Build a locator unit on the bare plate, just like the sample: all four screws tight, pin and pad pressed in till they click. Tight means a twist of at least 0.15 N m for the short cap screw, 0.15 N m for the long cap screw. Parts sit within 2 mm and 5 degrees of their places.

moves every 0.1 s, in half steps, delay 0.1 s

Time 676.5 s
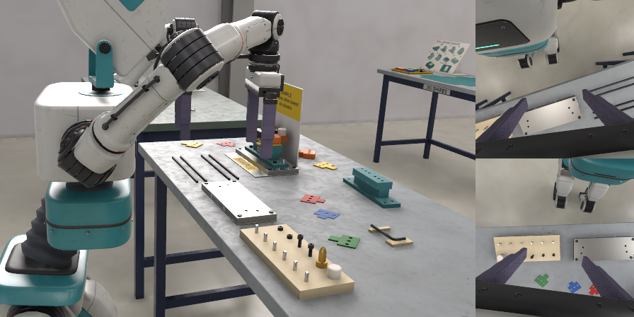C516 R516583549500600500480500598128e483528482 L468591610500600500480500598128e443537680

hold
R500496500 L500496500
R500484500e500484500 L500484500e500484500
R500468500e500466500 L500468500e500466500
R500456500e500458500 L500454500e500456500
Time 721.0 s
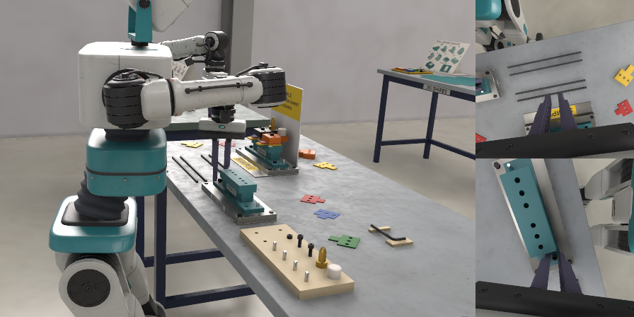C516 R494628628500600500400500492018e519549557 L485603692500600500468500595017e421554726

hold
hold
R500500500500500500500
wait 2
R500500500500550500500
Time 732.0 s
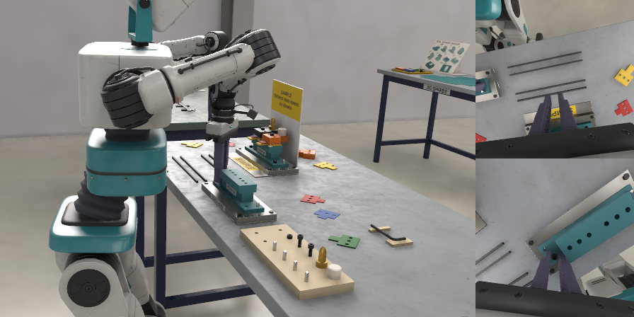C516 R494629627500600500486500401018e514532561 L485603692500600500468500595017e421554726

R502500501501384498500
R503500499501384498500
R500500500500384500500
R500500500500384500500
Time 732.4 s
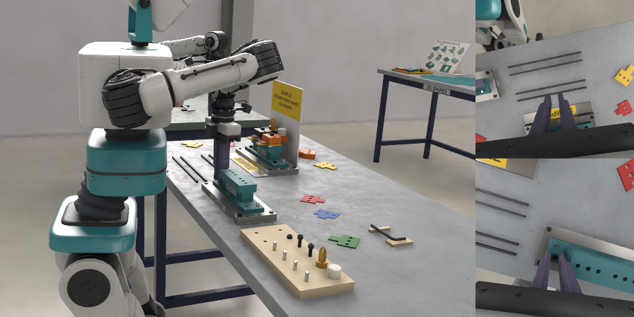C516 R494629628500600500569500427018e516537560 L485603692500600500468500595017e421554726

R500500500500384500500
R498500499500384500500
R500500500498384499500
R499500502498384499500
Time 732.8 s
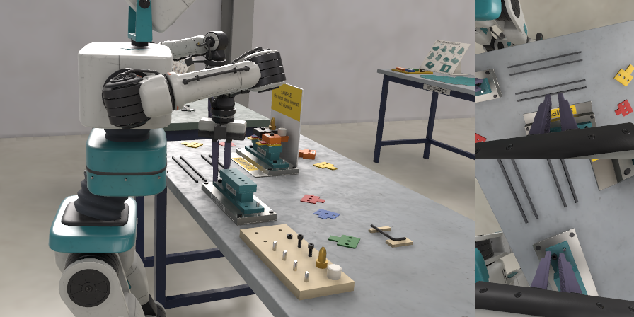C516 R494629627500600500600500508018e517541559 L485603692500600500468500595017e421554726

R500500500500384500500
R500500500500384500500
R500500500500384500500e501504498
R500500500500384500500
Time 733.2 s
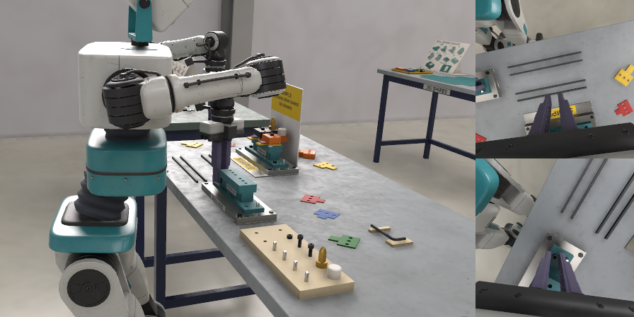C516 R494629628500600500555500583018e518544558 L485603692500600500468500595017e421555726

R500500500498384499500
R500500500498384499500
R500502500499384502500
R500500500499384502500
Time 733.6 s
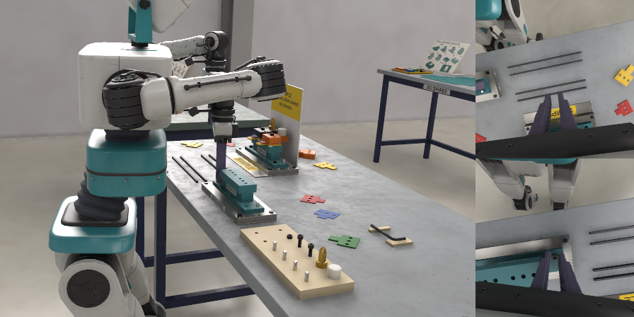C516 R494629627500600500470500595018e519546558 L485603692500600500468500595017e421555726

R500500500500384500500
R500500500500384500500
R500500500498386499500
R500500500501390498500
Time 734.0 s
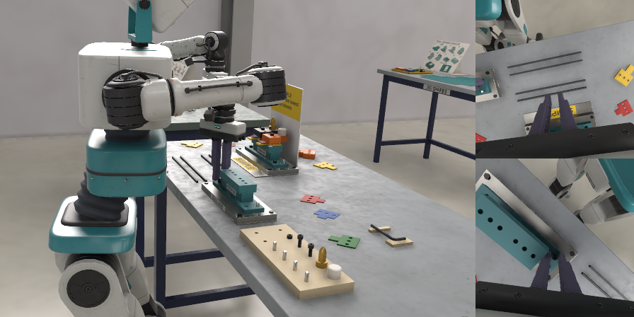C516 R494629627500600500407500536018e519549558 L485603692500600500468500595017e421555726

R500500500500402500482
R500500500500436500500
R500500500500470500500
R500500500500490500500
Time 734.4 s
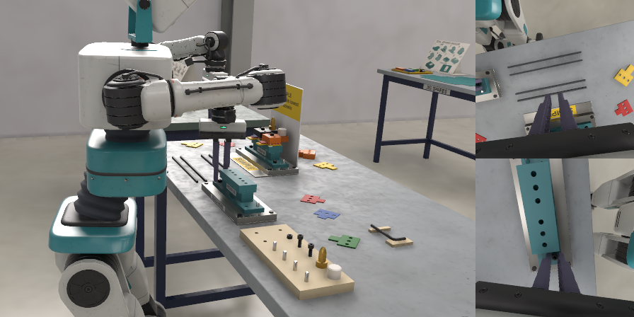C516 R494629628500600500401500485011e519550557 L485603692500600500468500595017e421555726

hold
hold
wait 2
R500500500500550500500
R500500500500598500500e499488502
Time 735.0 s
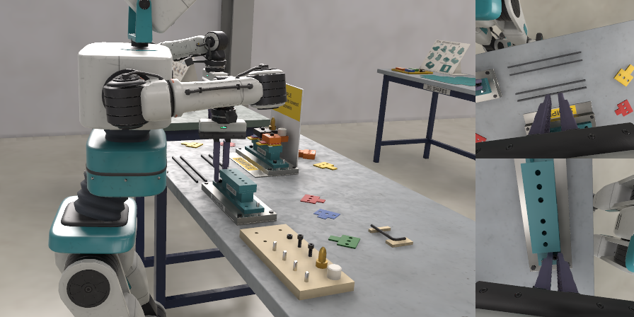C516 R494629628500600500400500501011e519550557 L485603692500600500468500595017e421555726

R500500500500614500500
R500500500500616500500
R500500500500616500500
R500500500500616500500
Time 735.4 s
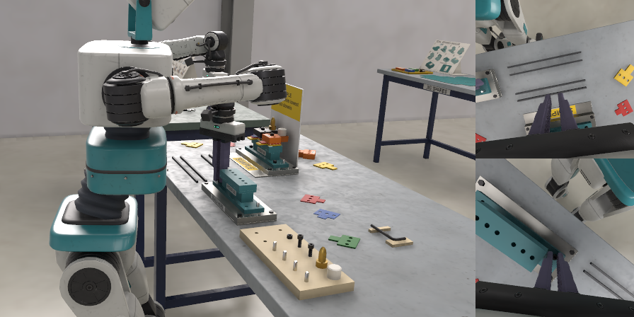C516 R494629628500600500437500578011e519547558 L485603692500600500468500595017e420554726

R500500500500616500500e497488503
R500500500500616500500
R500500500500616500500
R500500500500616500500
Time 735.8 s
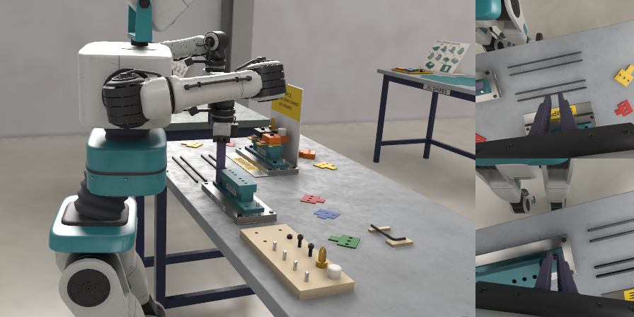C516 R494629628500600500511500599011e518546558 L485603692500600500468500595017e421554726

R500500500500616500500
R500500500500616500500e496480500
R500500500500616500500
R500500500500616500500
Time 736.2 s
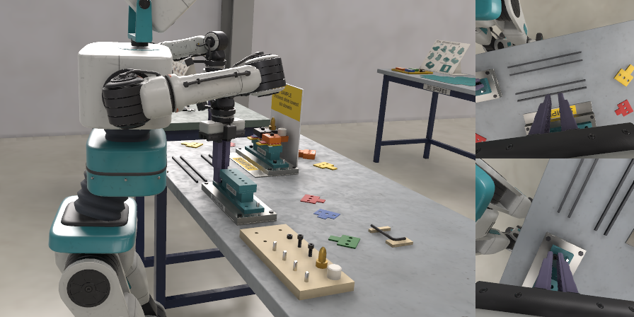C516 R494629628500600500590500544011e517542559 L485603692500600500468500595017e421555726

R500500500501616498500
R500500500501616498500
R500500500500616500500
R500500500500616500500
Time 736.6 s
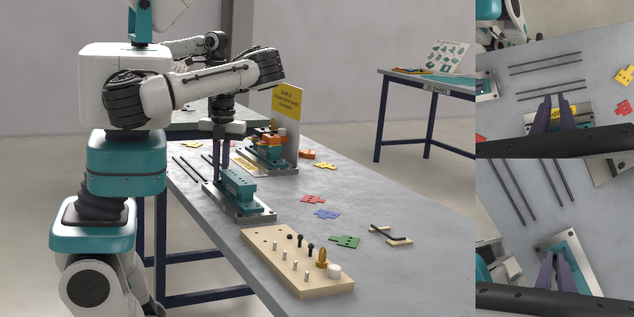C516 R494629628500600500590500457011e516539560 L485603692500600500468500595017e421555726

R500498500500616500500
R500498500500616500500
R500498500501616498500
R500498500501616498500
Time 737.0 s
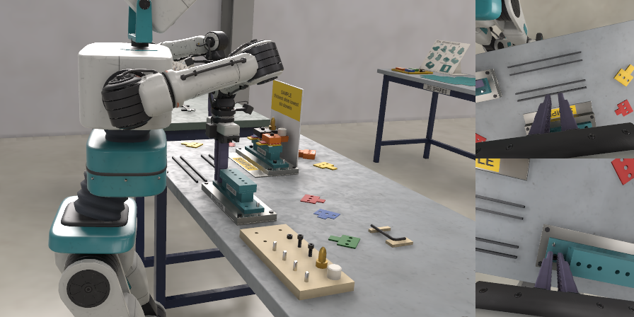C516 R494629628500600500523500403011e515534561 L485603692500600500468500595017e421555726

R500498500500616500500
R500498500500616500500
R500498500500610500500
R500498500500598500510
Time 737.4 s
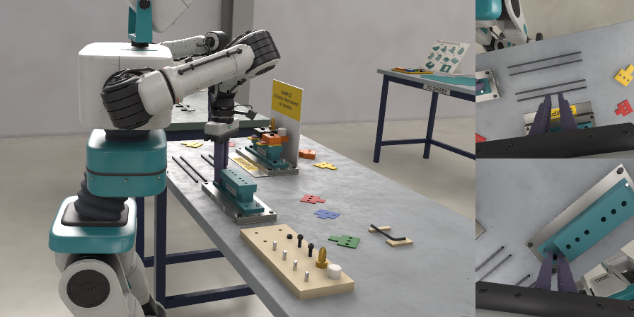C516 R494629628500600500439500420011e512529562 L485603692500600500468500595017e421555726

R500498500500564500507
R500498500500530500500
R501498498500510500500
R501500498500502500500
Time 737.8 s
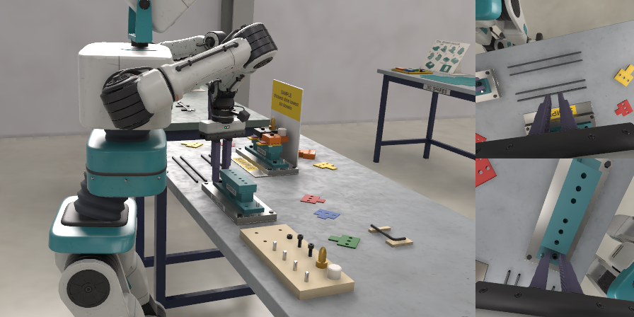C516 R494629627500600500418500443018e511527563 L485603692500600500468500595017e421555726

hold
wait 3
R500500500500454500500
R500500500500406500500
R500502500500392500500
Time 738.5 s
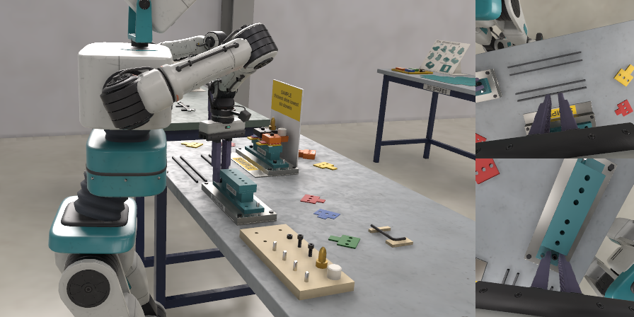C516 R494629627500600500434500425018e513530562 L485603692500600500468500595017e421555726

R499500502500390500500
R500500500500390500500
R500500500500390500500
R500500500500390500500
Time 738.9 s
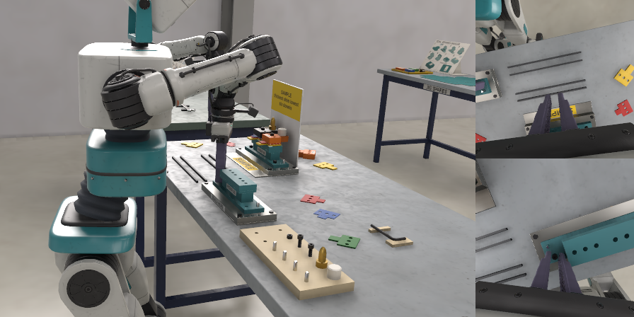C516 R494629627500600500513500401018e515535560 L485603692500600500468500595017e421555726

R500500500500392500500
R500502500500392500500e504512500
R500500500500390500500
R500500500500390500500
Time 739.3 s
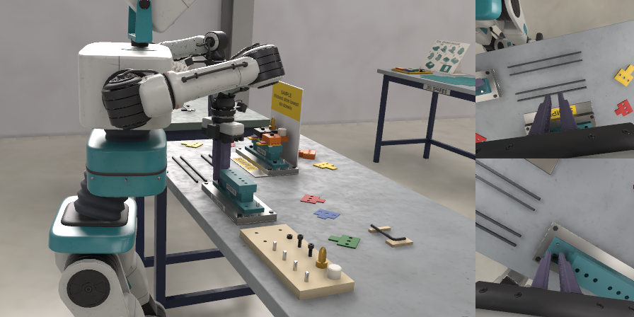C516 R494629627500600500583500444018e517538560 L485603692500600500468500595017e421554726

R500502500500390500500
R500500500500390500500
R500500500500390500500
R500500500500390500500
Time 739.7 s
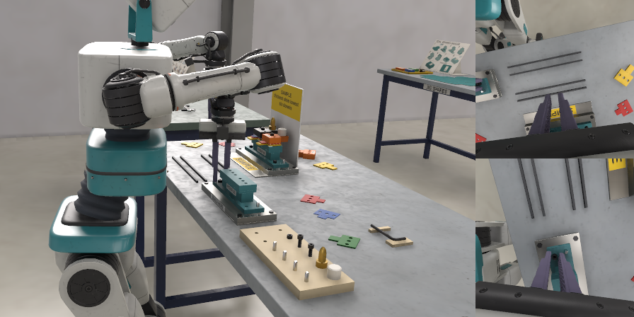C516 R494629627500600500597500525018e518542559 L485603692500600500468500595017e421554726

R500500500500392500500
R500500500500392500500
R500500500500390500500
R500500500500390500500
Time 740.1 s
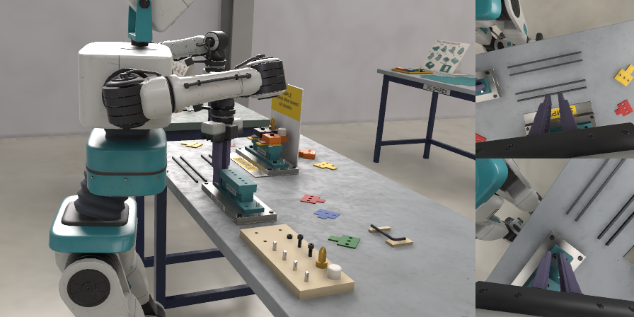C516 R494629628500600500545500589018e518545558 L485603692500600500468500595017e421554726

R500500500498392499500
R500500500498398499500
R499500502500408500482
R500500500500438500500
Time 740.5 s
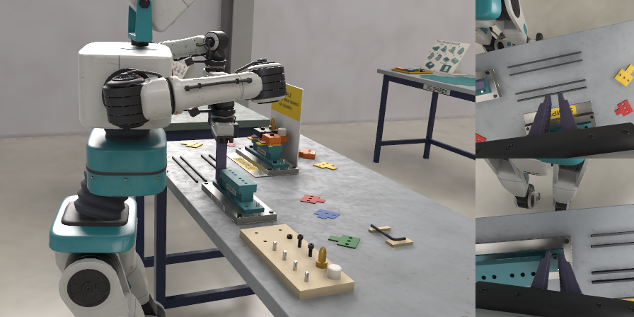C516 R494629628500600500467500594018e519547558 L485603692500600500468500595017e421554726

R501500498500470500500
hold
hold
hold
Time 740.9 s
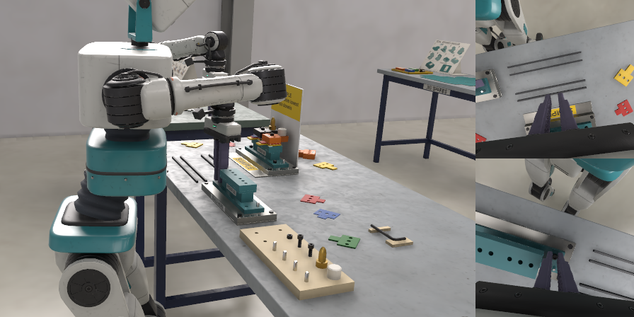C516 R494629628500600500448500585012e519548558 L485603692500600500468500595017e421554726

hold
R500500500500548500500e497488503
R500500500500596500500
R500500500500610500500
R500500500500612500500
